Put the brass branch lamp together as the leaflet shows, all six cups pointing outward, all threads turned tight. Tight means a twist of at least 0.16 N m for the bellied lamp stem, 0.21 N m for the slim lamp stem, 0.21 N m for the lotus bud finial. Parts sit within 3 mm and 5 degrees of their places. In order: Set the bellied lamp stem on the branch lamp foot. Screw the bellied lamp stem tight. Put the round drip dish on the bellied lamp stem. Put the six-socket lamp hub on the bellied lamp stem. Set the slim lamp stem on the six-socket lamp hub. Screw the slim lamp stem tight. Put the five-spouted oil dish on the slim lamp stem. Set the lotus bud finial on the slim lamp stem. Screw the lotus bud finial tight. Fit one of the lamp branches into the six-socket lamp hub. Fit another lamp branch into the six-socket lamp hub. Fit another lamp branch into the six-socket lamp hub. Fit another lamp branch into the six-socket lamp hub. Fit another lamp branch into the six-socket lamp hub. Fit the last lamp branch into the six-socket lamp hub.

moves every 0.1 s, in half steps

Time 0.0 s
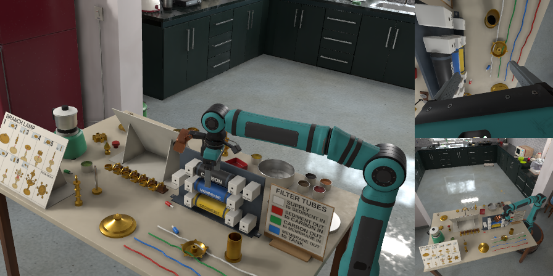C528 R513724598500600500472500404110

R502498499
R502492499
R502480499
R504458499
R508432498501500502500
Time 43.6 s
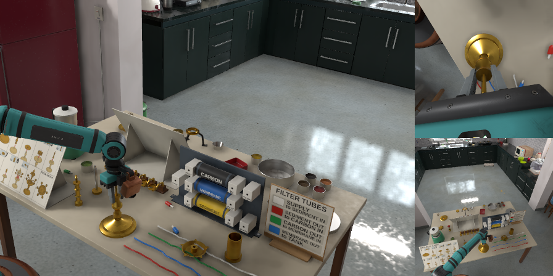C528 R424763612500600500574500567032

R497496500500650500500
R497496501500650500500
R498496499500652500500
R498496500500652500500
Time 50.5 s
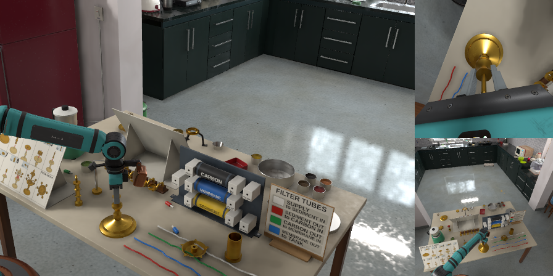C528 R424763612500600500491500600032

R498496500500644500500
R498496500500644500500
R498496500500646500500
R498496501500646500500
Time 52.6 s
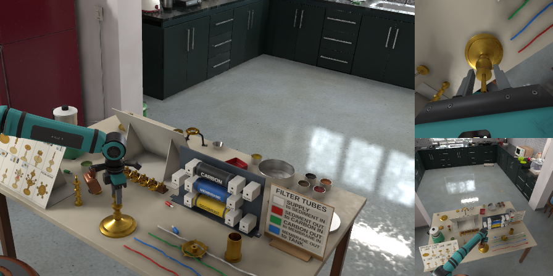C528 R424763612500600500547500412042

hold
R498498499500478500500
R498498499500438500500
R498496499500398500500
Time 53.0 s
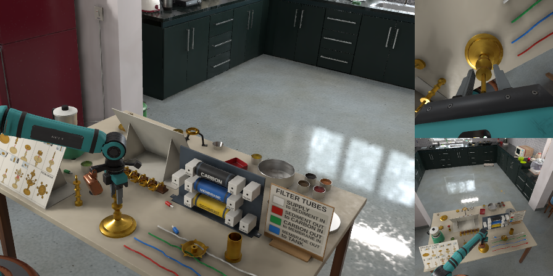C528 R424763612500600500562500422042

R497496501498374499500
R497496500499364499500
R497498500499362498500
R498498501500360500500
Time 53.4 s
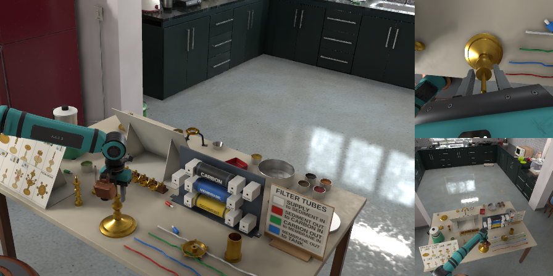C528 R424762612500600500599500484042

R498498501500360500500
R498498500500360500500
R496498499500362500500
R496498501501362498500
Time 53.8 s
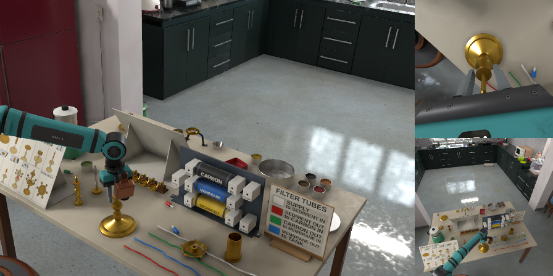C528 R424763612500600500582500557042

R497498501501362498500
R497496500501360498500
R497496500500360500500
R497496499500360500500
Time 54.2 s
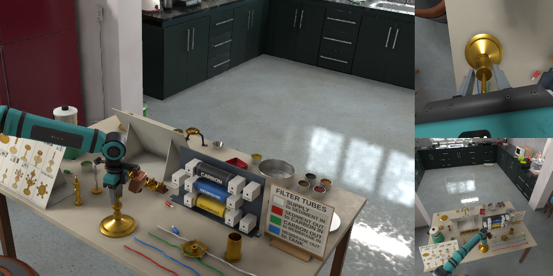C528 R424762612500600500520500598042

R498498501500362500500
R498498500500362500500
R498498500500362500500
R498498499500360500500
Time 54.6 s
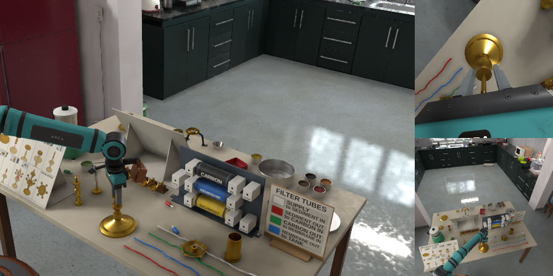C528 R424763612500600500446500584042

R498498499500360500500
R497498500500360500500
R497498500500360500500
R498496501500384500500
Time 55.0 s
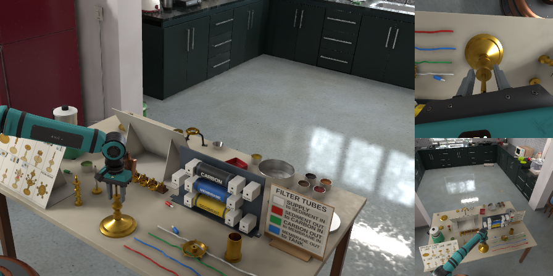C528 R424763612500600500403500523042

R498496501500424500500
hold
R498498500
R498498500500498500485
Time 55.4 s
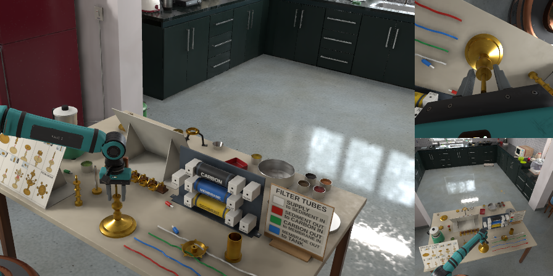C528 R424762612500600500400500499042

hold
hold
hold
R498498500500524500500
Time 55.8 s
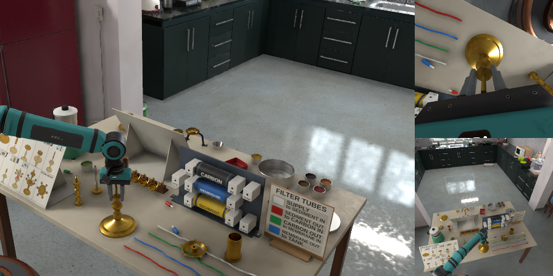C528 R424763612500600500400500500032

R498498500500566500494
R498498500500606500500
R498498500502630500500
R498498501502638499500
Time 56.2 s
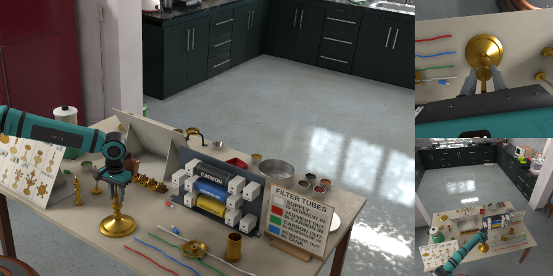C528 R424763612500600500415500552032

R498498501502642499500
R497498500500644500500
R497498500500644500500
R497498501500644500500
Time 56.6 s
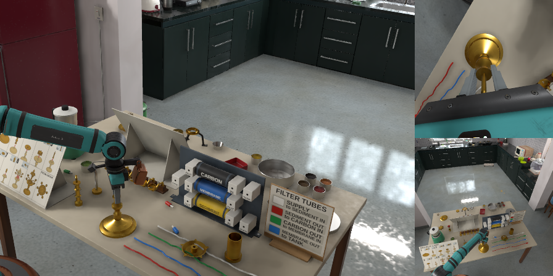C528 R424763612500600500477500597032

R498496499500644500500
R498496500500644500500
R498496500500642500500
R498496501500632500500
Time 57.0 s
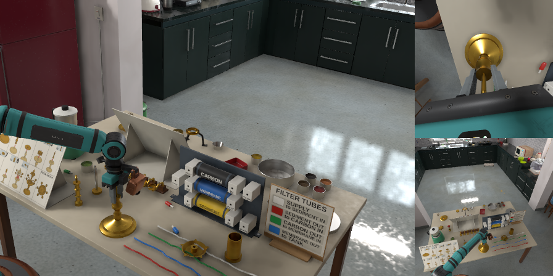C528 R424763612500600500552500585032

R498496501500616500500
R497496500500600500500
R497496500500590500500
R497498500500572500505
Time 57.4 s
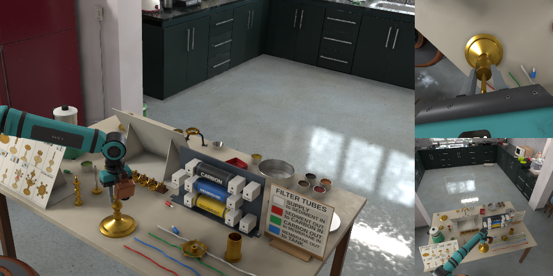C528 R424762612500600500589500545032

R497498501500548500500
hold
hold
hold
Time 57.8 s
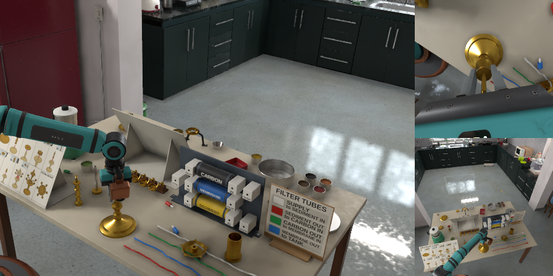C528 R424762612500600500595500532032

hold
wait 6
R497500501500502500521
hold
hold
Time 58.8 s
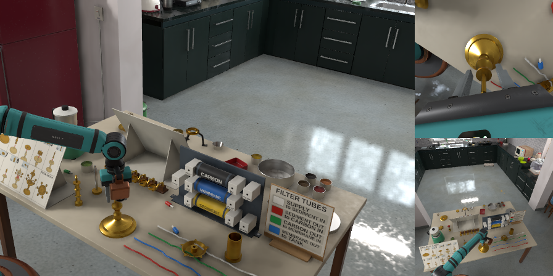C528 R424763613500600500595500532053

hold
R498488499
R498472499
R498446499
R498420499
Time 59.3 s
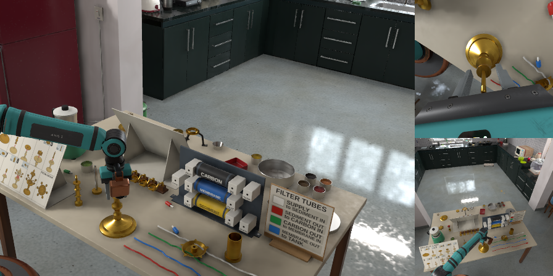C528 R424758612500600500595500531053

R497404501501500498500
R497400503499496497500
R497412516500488494500
R497430535499476491500
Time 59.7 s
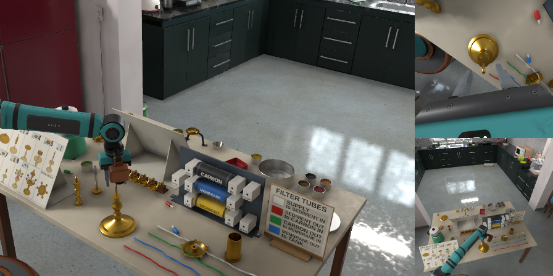C528 R424744614502600500594498535053

R495448564498466487500
R493456594496458483500
R491460619497456481497
R491462633497454480500
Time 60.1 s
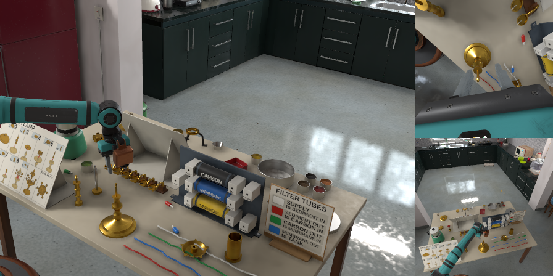C528 R423737628510599499584492554050

R491462642500456481500
R491464645498456482500
R491464646499458482500
R490466648499458483500
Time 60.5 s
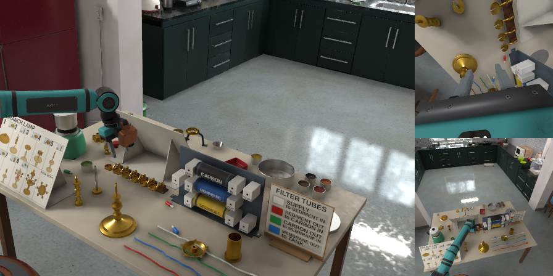C528 R422731651520598501567486573050

R490464647499458482497
R490466647500458482500
R490466648499458483500
R490464646501458483500
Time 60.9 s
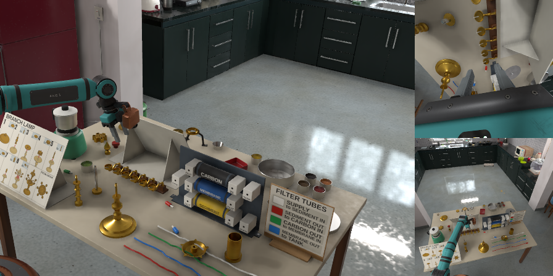C528 R421726674529596505547481586047

R492466648499458482500
R490466649500458482500
R489466648499458483500
R489468648500458483500
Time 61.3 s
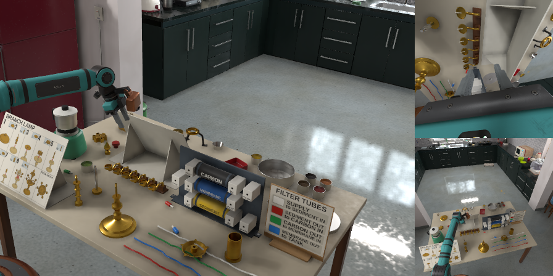C528 R420721698536593511524479595047

R491468648499458484497
R490470650500458482500
R489474651499458482500
R490480652500458482500
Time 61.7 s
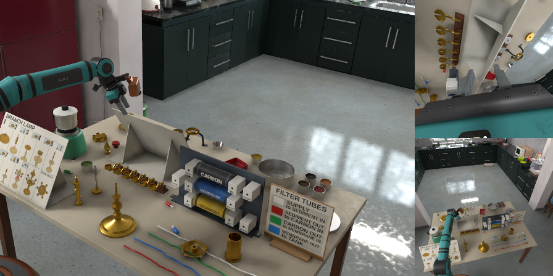C528 R418717721541589519500479598044

R490488650499458482500
R491502650501458484500
R490516648500458484500
R489532646501458484500
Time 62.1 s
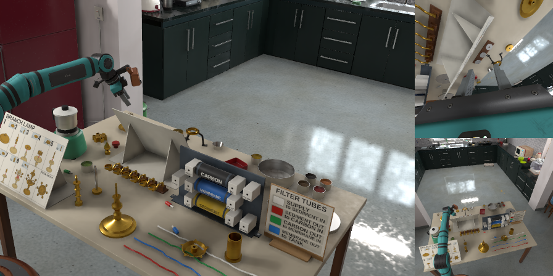C528 R417717745543586528476482595044

R489548641502460484500
R486560635502460484500
R484570630503462486500
R481578624502462486500
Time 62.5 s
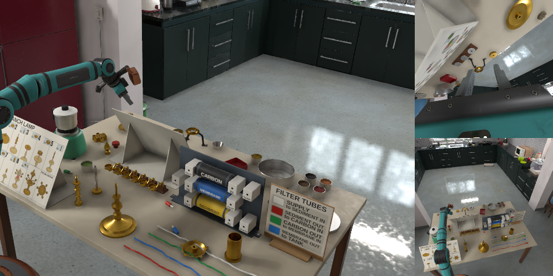C528 R414727767543582537454485588044

R479582621502462487500
R478588618502462488500
R477590615503462488500
R476592613503462485500
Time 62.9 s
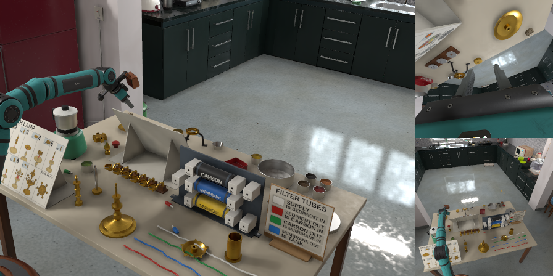C528 R411741786541579546436489576044

R476594611504462485500
R476596609503462487500
R477598609504460487500
R478600607505460487500
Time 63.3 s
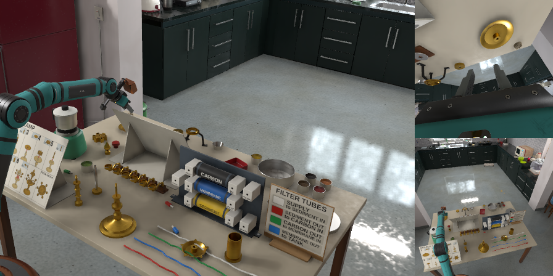C528 R407756804536576555421493561044

R480602605505458488500
R482606602506458488500
R486606597507458488500
R492602587509458488500
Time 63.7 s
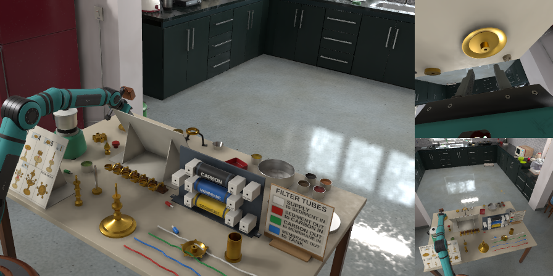C528 R404773821527572564409498541044

R496588571509462491500
R500568552508470494500
R501546534507480495500
hold
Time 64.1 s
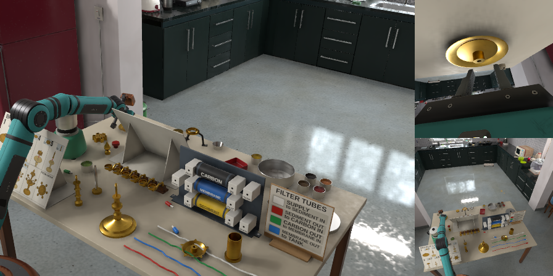C528 R403784830519569570403500526044

R500508506502494499500
hold
hold
hold
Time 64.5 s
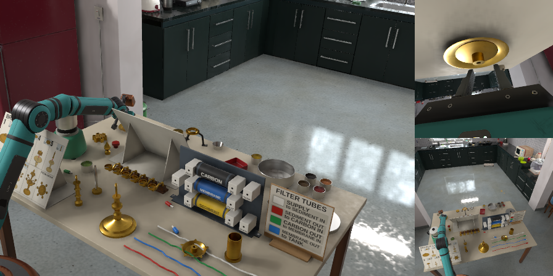C528 R403785830518568571403500524044

R504510493
R510522489
R510534489
R506536492
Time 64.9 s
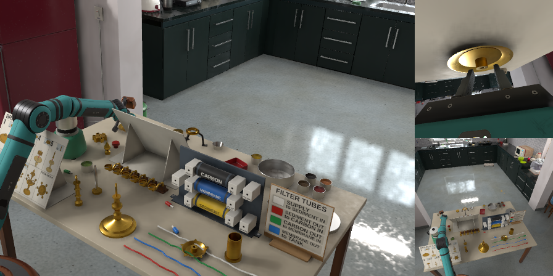C528 R405789829517568571403500524044

R503526495
R501512498
hold
R500498498500500500460
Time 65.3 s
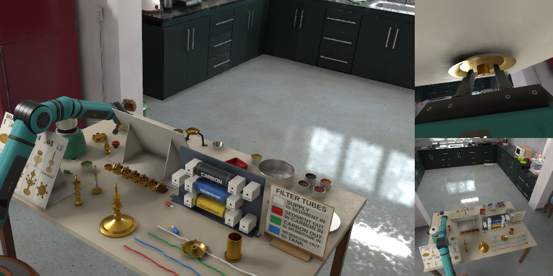C528 R405791829518568571403500524042

R500496498500500500460
R500496498500500500469
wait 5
R501494496
hold
hold
